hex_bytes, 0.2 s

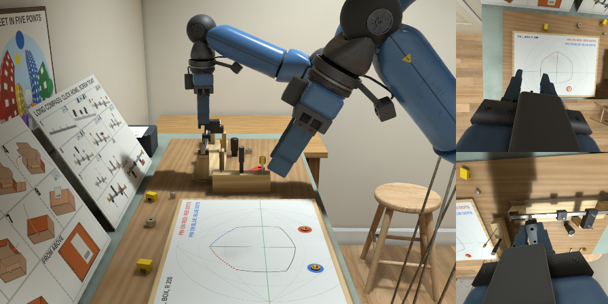R -67 308 1189, -1 100 1, -10 -1 99, 23. L 75 226 629, -47 88 8, 17 0 99, 40. Base. Camera 475, 0 32 95, 100 1 0

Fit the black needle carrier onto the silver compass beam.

7D47E88A781780294BFFF800800800800800800937800800800
